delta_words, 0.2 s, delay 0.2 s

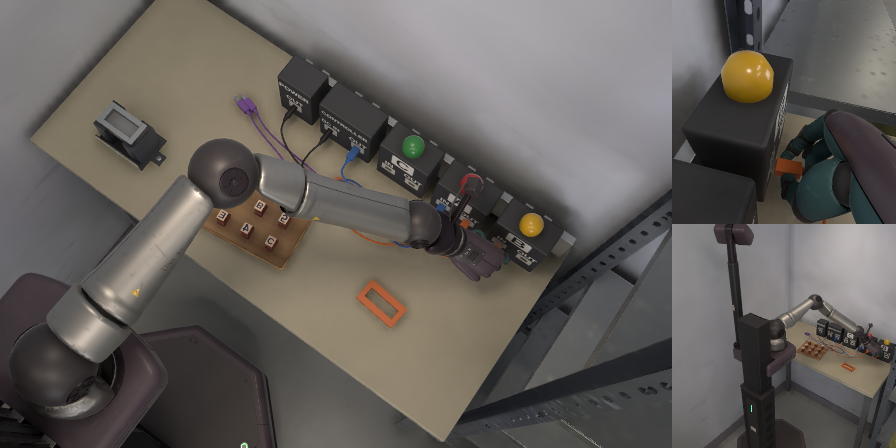R 291 1407 385, 29 87 39, 75 5 -66, 0, tips 7 48 118, 14 75 126, 6 46 62, -10 43 56, -22 42 50. Camera 1461, 0 96 29, 100 0 0

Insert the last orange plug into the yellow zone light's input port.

R right 1 near 3 tipaway 0 open 5t507481506i501488500m500498511r500498509l501497508
